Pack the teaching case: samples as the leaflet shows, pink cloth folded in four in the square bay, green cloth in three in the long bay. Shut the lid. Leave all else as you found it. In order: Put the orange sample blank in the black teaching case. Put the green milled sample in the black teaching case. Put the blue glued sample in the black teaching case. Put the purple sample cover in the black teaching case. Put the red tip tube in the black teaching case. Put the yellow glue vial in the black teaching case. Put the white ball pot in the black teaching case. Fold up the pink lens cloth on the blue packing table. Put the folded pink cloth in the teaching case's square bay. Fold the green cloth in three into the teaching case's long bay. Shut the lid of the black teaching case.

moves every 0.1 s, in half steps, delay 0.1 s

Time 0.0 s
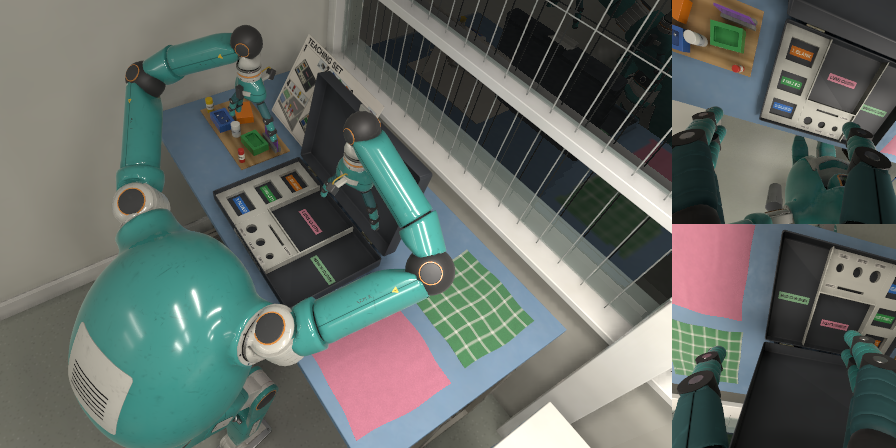C553 R524712426500600499426501567126t500425646i512574647m488574647e559688370 L462712493500600500574500433126t500575645i512426647m488426647e396688501

hold
R500494500 L500494500
R498478499e496478495 L498478499e499480497
R496460498501500498500e494458494 L497460496501500498500e497462494
R496448498e491452495 L499448497e499454493
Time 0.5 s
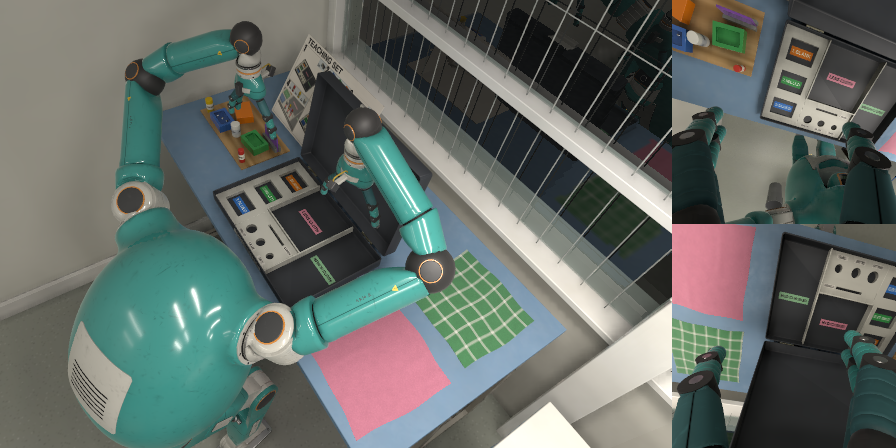C553 R524708426500600499426501567126t500425646i512574647m488574647e558686370 L462708493500600500574500433126t500575645i512426647m488426647e396686501

R501450498e492458498 L500448500e502456492
R502458501e495462497 L500456500e501460494
R500462500e496462495 L500462500e498460495
R502472501e497464494 L501474503e497464496
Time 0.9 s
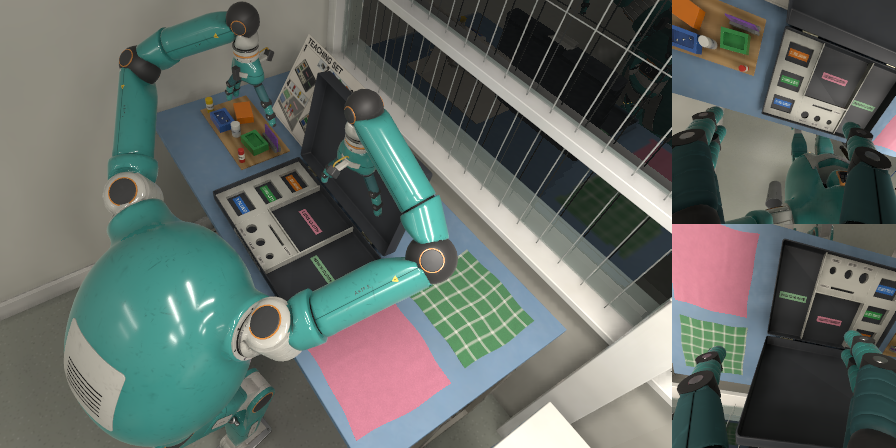C553 R524696426501600500426501567126t500425646i512574647m488574647e556674369 L462696493500600500574500433126t500575645i512426647m488426647e396674499

R503490504499500502500e499476493 L503492504499500502500e498476499
R503502504e501494498
hold
hold
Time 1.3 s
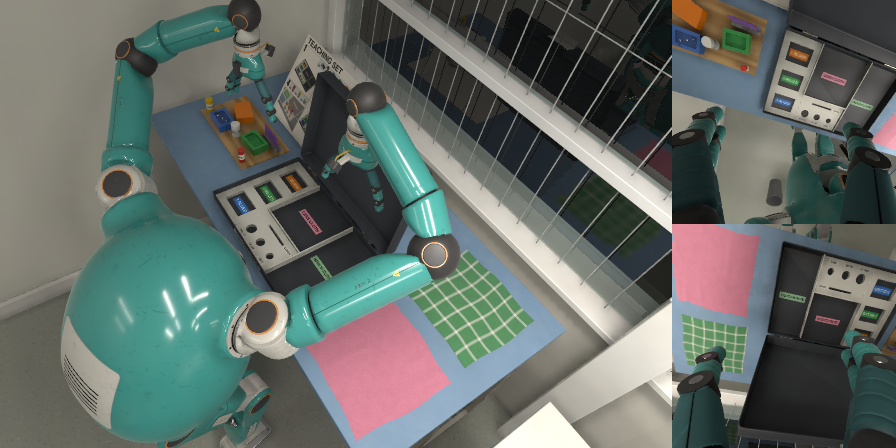C553 R525696426500600499426501567126t500425646i512574647m488574647e556672368 L462696493499600499574500433126t500575645i512426647m488426647e396671499

hold
hold
R500500500 L500500500
hold
hold
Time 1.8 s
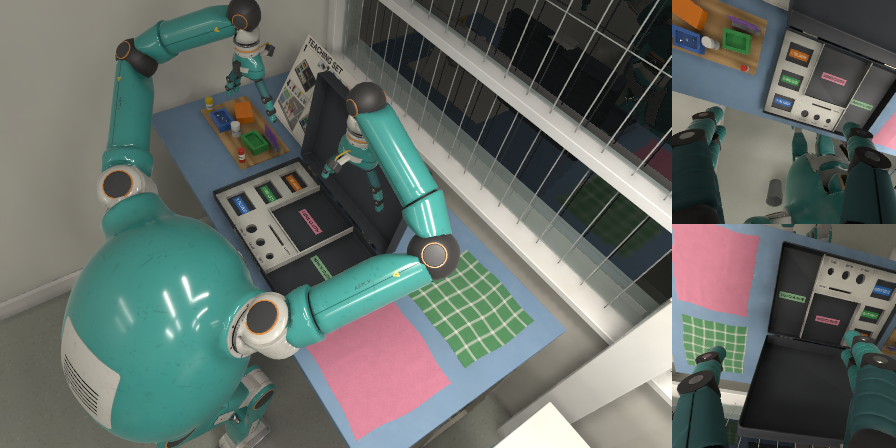C553 R524695426500600499426501567126t500425646i512574647m488574647e556671368 L462695493500600500574500433126t500575645i512426647m488426647e396671499

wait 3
B499502498
B498507494
B497513488
B495519483
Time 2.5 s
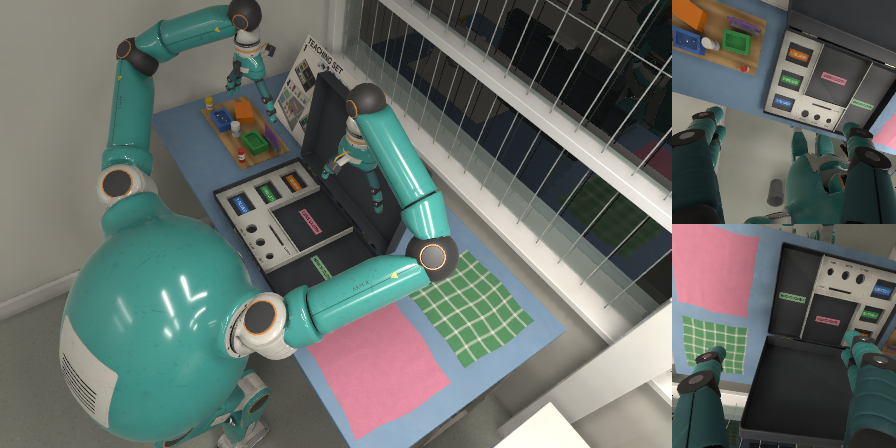C553 R523696425500600499427500568126t500425646i512574647m488574647e553671367 L462695494500600500573500431126t500575645i512426647m488426647e395671501

B494525479
B493529475
B492532472
B492533470
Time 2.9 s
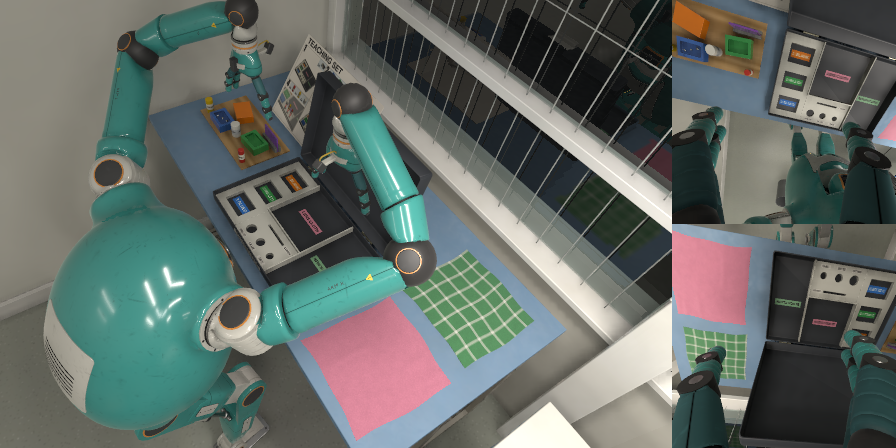C553 R515695425500600499432500574126t500425646i512574647m488574647e541671364 L460695497500600500567500426126t500575645i512426647m488426647e394671509

B492534470
B492534470
B492533471
B492530473
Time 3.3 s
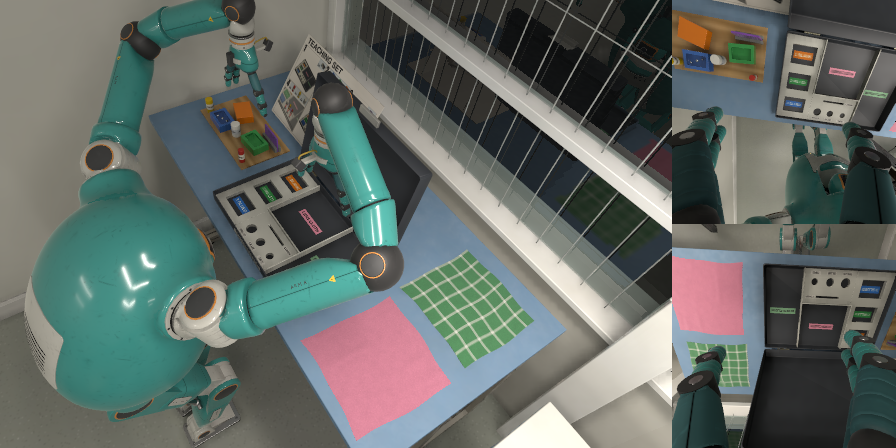C553 R506695424500600499439501580126t500425646i512574647m488574647e527671361 L457695502500600500560500420126t500575645i512426647m488426647e394671520

B493526477
B495521481
B496515486
B497510491
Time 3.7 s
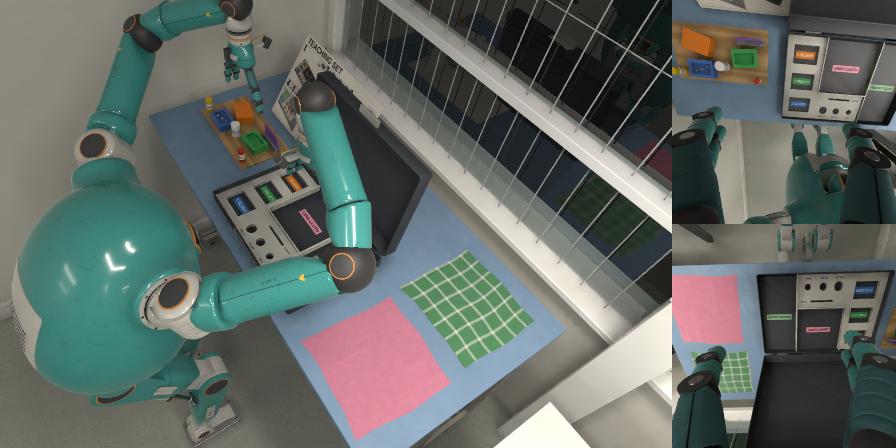C553 R500695424500600499444501583126t500425646i512574647m488574647e517671360 L456695505500600500555500417126t500575645i512426647m488426647e394671526

hold
hold
hold
hold
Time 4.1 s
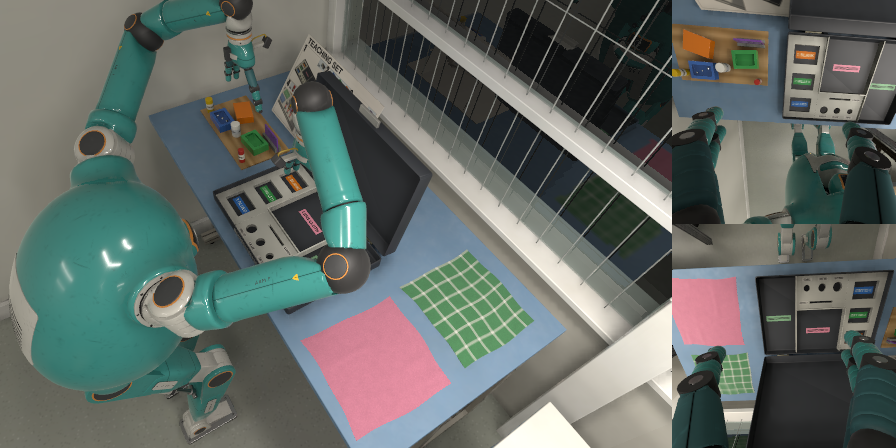C553 R500695424500600499445501583126t500425646i512574647m488574647e516671360 L456695504500600500555500416126t500575645i512426647m488426647e394671527

hold
hold
hold
hold
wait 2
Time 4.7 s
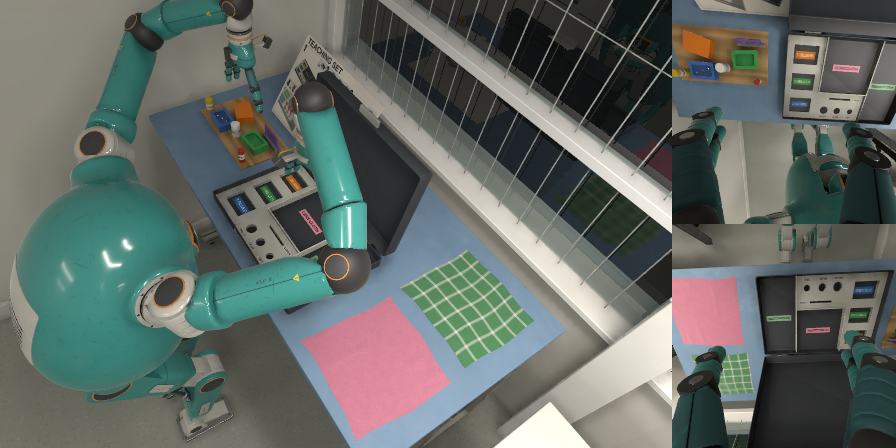C553 R500695424500600499445501583126t500425646i512574647m488574647e516671360 L456695505500600500555500416126t500575645i512426647m488426647e394671527

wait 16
R504506493500492500500t500508500i500492500m500492500 L496510520500502500500t500492500i500509500m500509500e485500503
R506516485500484500500t500512500i500488500m500488500e501502478 L490522543500504500500t500488500i500512500m500512500e469500506
R508524477500476500500t500511500i500489500m500489500e500500463 L485534565500508500500t500489500i500511500m500511500e457502508
R512530470500468500500t500509499i500490499m500490499e498502453 L482542579500510500500t500491499i500511499m500511499e455512512
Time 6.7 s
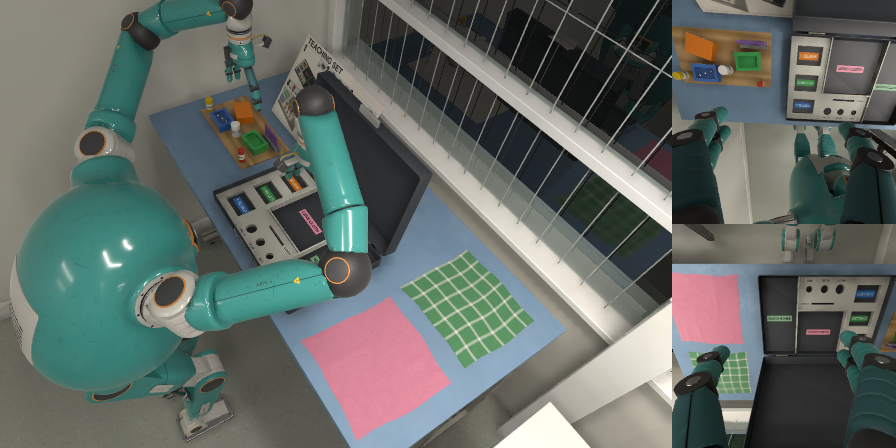C553 R501698422500600499438501578113t500434646i512564647m488564647e516672356 L455698511500600500553500415113t500566646i512436647m488436647e388672528

R514534467500464500500t500507500i500489500m500489500e497502448 L480546590500510500500t500493500i500504500m500504500
R515536465500464500500t500506500i500489500m500489500e495504447 L481548592502510501500t500494500i500504500m500504500
R517536466500464500500t500506500i500488500m500488500e497510452 L478548593503510499500t500501501i500503501m500503501
R517536466500462500500t500507500i500489500m500489500e499518456 L478548590501510498500t500490502i500513501m500513501
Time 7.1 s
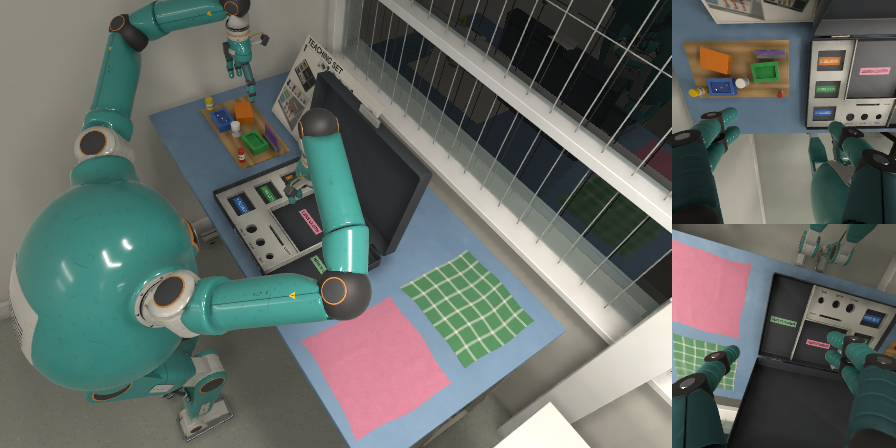C553 R503704415500600499421500562094t500442646i512553647m488553647e515672347 L451707528499600499547500412099t500558646i512442647m488442647e382675530

R515534465500462500500t500507500i500489500m500489500 L479546591500510500500t500499500i500501500m500501500
R515536465500464500500t500508500i500488500m500488500 L478548593502510501500t500489500i500507500m500507500
R515536465500464500500t500508500i500489500m500489500 L479550591502510501500t500503498i500495499m500495499
R515536465500462500500t500509500i500495500m500495500 L479548591503510499500
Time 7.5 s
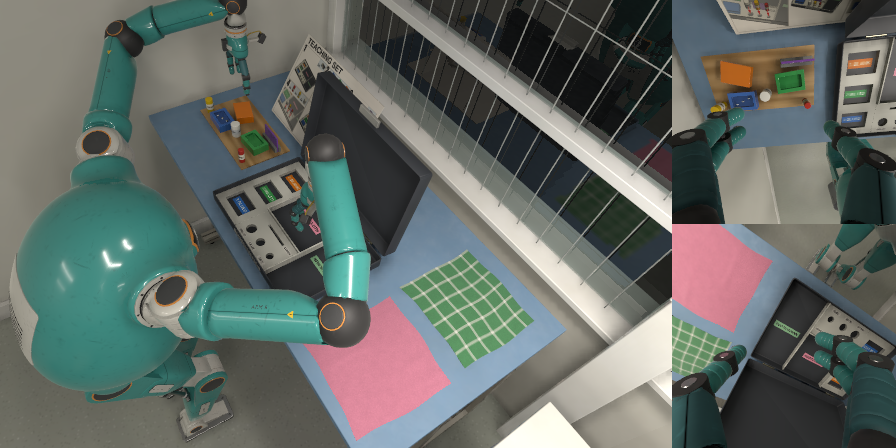C553 R507714406500600499406500533070t500451646i512538647m488538647e515678335 L446719551499600499539500408085t500552647i512449647m488449647e377682533

R515536465500462500500t500509500i500496500m500496500 L479546591503510499500
R515536465500462500500t500509500 L479548591500510500500
R515536465500462500500t500503499i500495499m500495499 L481558583502512501500t500501500
R515536465500462500500t500512498i500489498m500489498 L484570574503510499500
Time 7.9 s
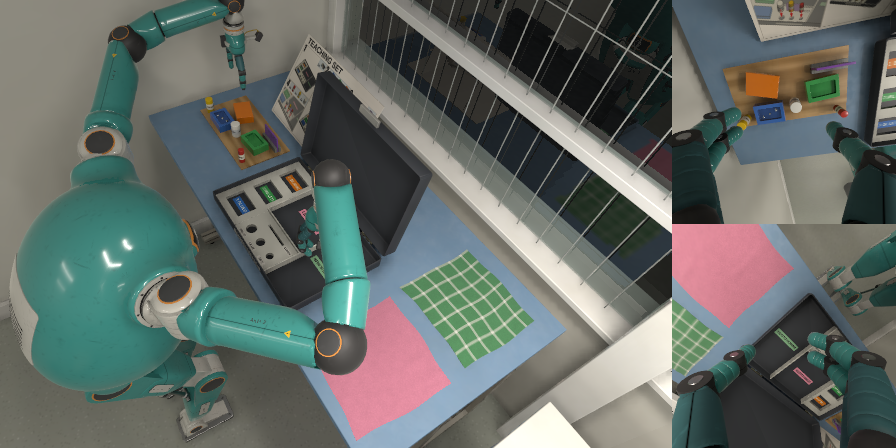C553 R511722399500600500400500505054t500462646i512533647m488533647e513683325 L442730572500600499532499405094t500556645i512445647m488445647e379687534

R515536465501464498500t500502500i500499500m500499500 L490584552503506499500
R515536465501464498500t500502500i500503500m500503500 L493594528
R513536464500462500500i500506501m500506501 L498590512
R515536465500462500500 L500578504
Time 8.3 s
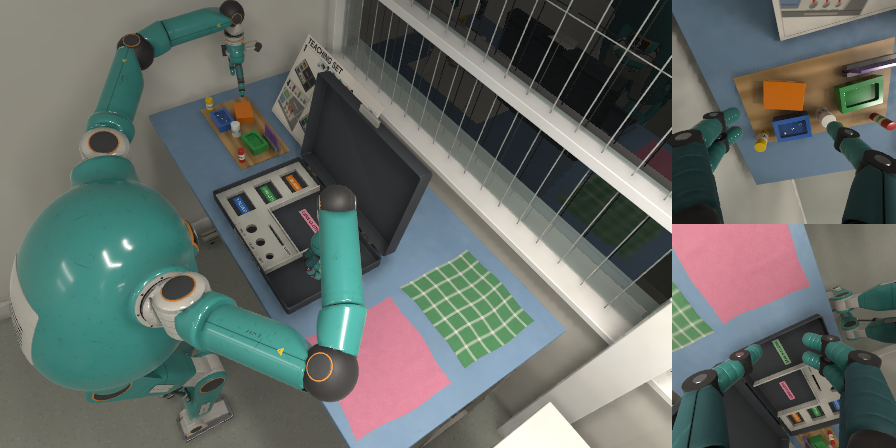C553 R514730391500600500403500476048t500466645i512531646m488531646e509686316 L440750581500600500528500404095t500557645i512445647m488445647e380694536

R515536465498462499500 L500554500
R514534467498464499500 L500530500500500500500
R510526474500472500500 L501512498
R508518482500480500500
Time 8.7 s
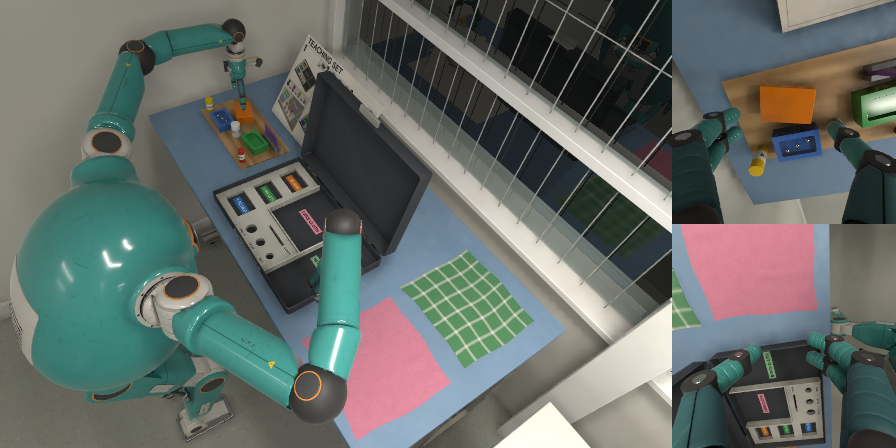C553 R517737383500600500413500450050t500466645i512533647m488533647e505687309 L440760582500600500528500404095t500557645i512445647m488445647e380697536

R505510491 L500500500
R502504496
R500500500500500500500
hold
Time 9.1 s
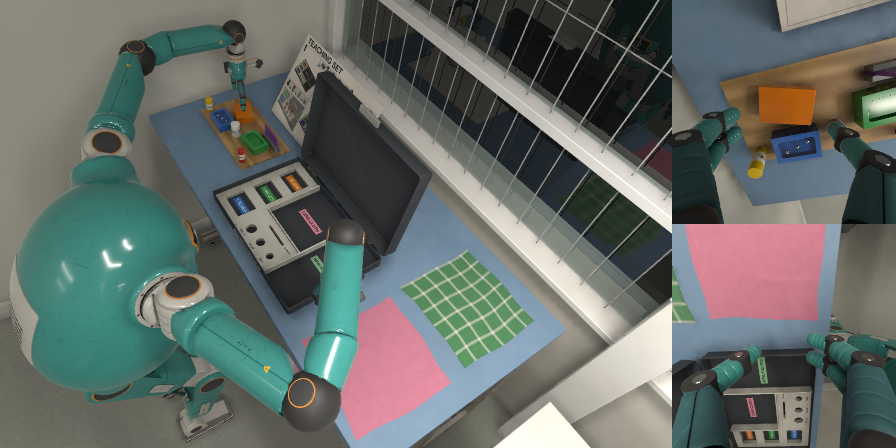C553 R518739381500600500417500445050t500466645i512533647m488533647e504687308 L440760581500600500528500404095t500557645i512445647m488445647e380697536

R500500500 L500504500
L503522499
L506542497
L505548498
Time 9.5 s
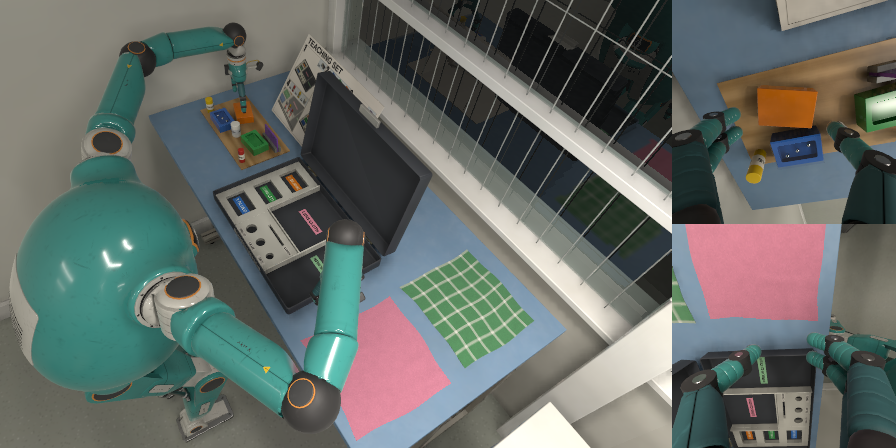C553 R518739381500600500417500445050t500466645i512533647m488533647e504687308 L440765581500600500528500404095t500557645i512445647m488445647e381699536

L504544500
L502536501
L500528500
L500516500
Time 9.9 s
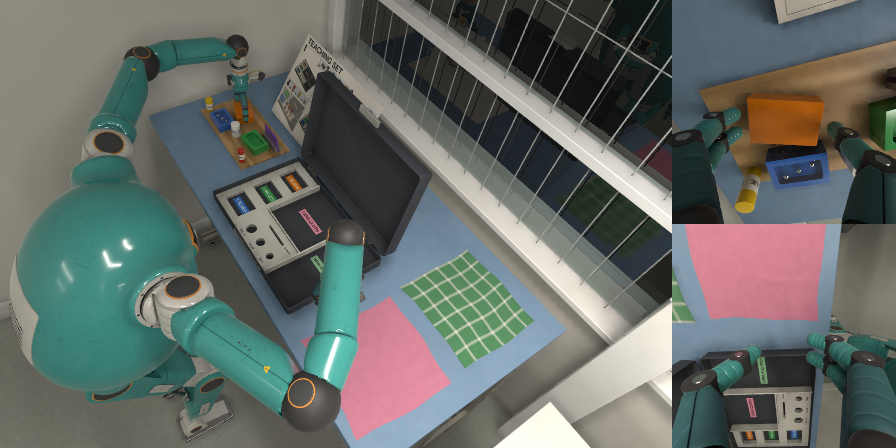C553 R518739381500600500417500445050t500466645i512533647m488533647e504687308 L441773581500600500528500404095t500557645i512445647m488445647e382702537

hold
hold
Lt500495500i500504500m500504500
Lt500488500i500512500m500512500
Lt500495500i500503500m500503500
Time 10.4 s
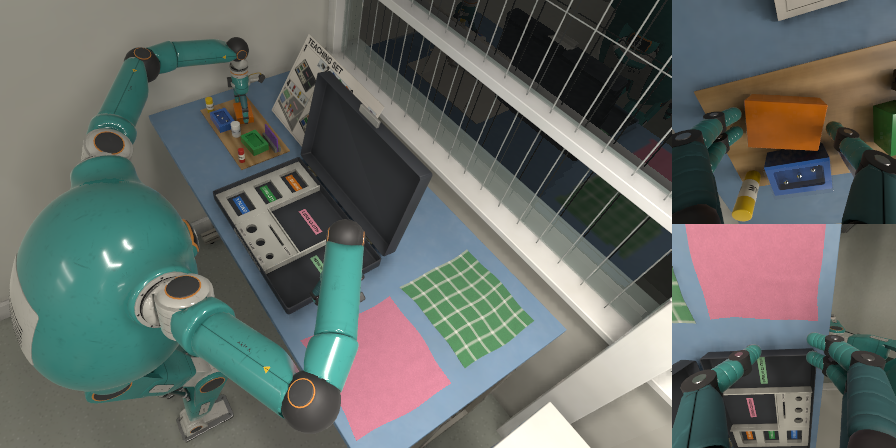C553 R518739381500600500416500445050t500466645i512533647m488533647e504687308 L441774581500600500528500404087t500552645i512449647m488449647e382702537

Lt500499500i500502500m500502500
Li500502500m500502500
Lt500494501i500508500m500508500
Lt500487500i500514500m500514500
Lt500485500i500513500m500513500
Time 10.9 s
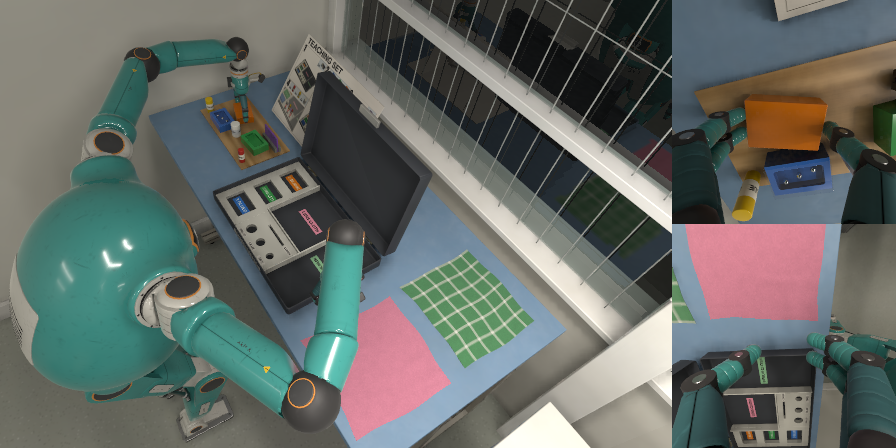C553 R518739381500600500416500445050t500466645i512533647m488533647e504687308 L441774581500600500528500404080t500550646i512453647m488453647e382702537

Lt500483499i500514499m500514499
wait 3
L500474500e499480497
L501446498e495474497
L502418496e493468496
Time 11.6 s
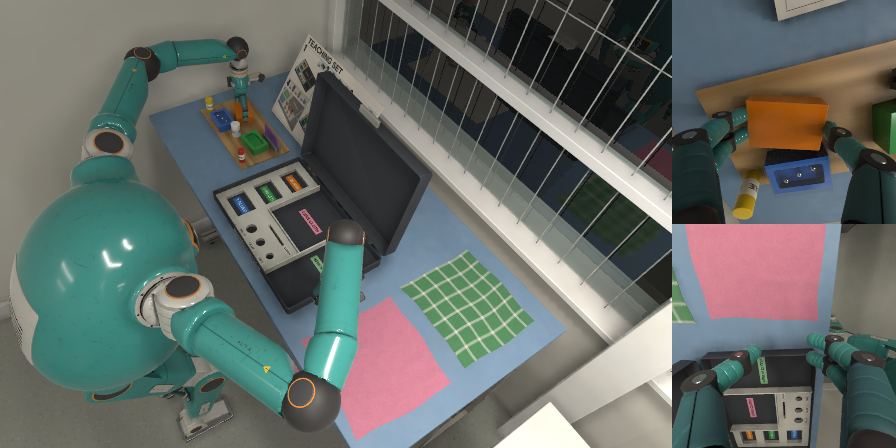C553 R518739382500600500416500445050t500466645i512533647m488533647e504686308 L441770581500600500528500404078t500550646i512455647m488455647e381699536

L501408489
L511414463500496500500
L522446432500492500500
L528470412500490500500
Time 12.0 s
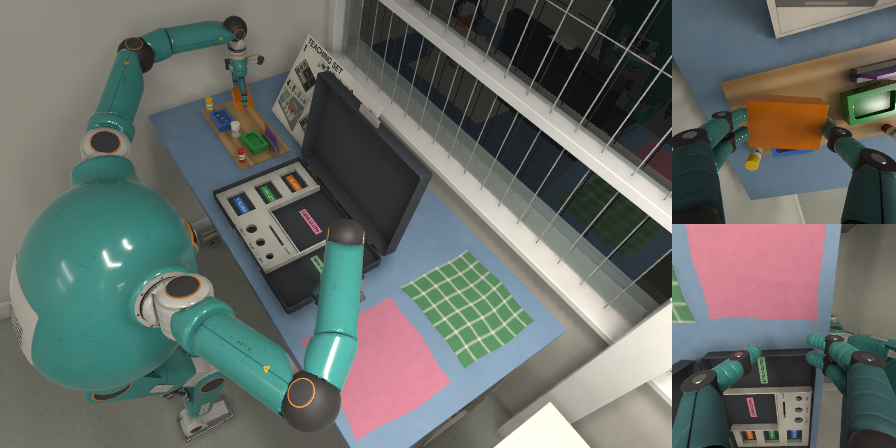C553 R518739381500600500416500445050t500466645i512533647m488533647e504686308 L443752575500600500530500405078t500550646i512455647m488455647e378692535

L531490403498488499500
L532498401498488499500
L532500401500488500500
L531500398500488500500e508490498
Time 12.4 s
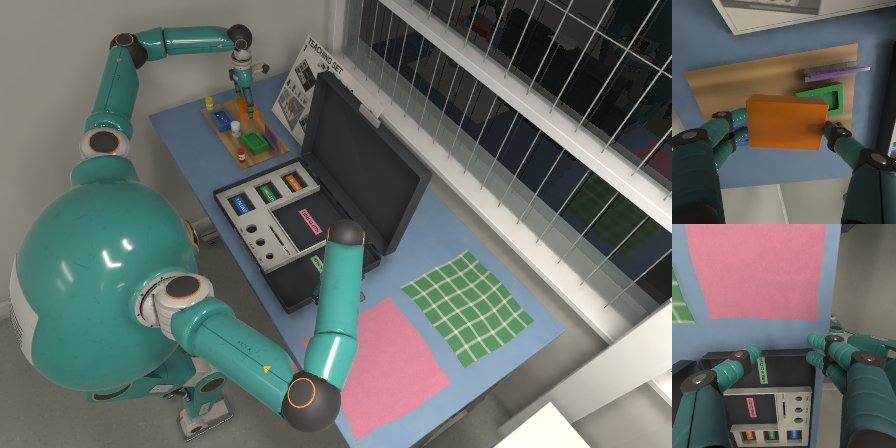C553 R518739381500600500416500445050t500466645i512533647m488533647e504686308 L449750554500600501538501408078t500550646i512455647m488455647e376691535

L533498399498488499500e517490498
L533498399498488499500e526494498
L533500399498488499500e533494498
L536502401498488499500
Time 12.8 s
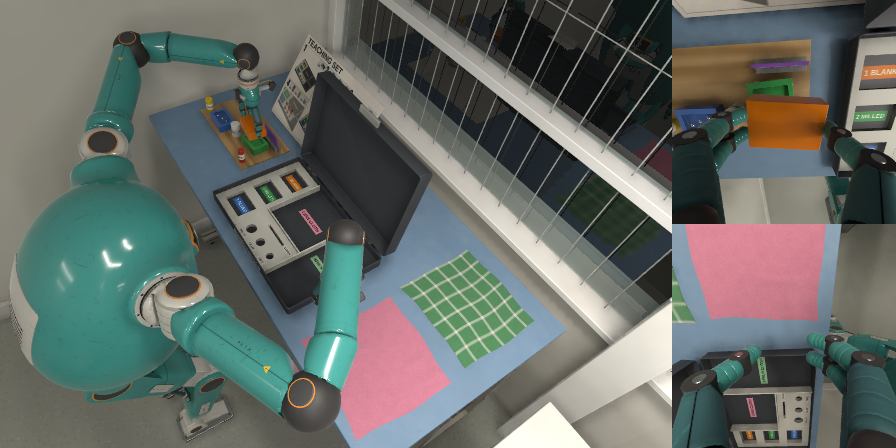C553 R518739381500600500417500445050t500466645i512533647m488533647e504687308 L456750531500600501546501411078t500550646i512455647m488455647e382689534

L543500405498488499500
L558502416497490501500
L574506429
L586514447500498500500
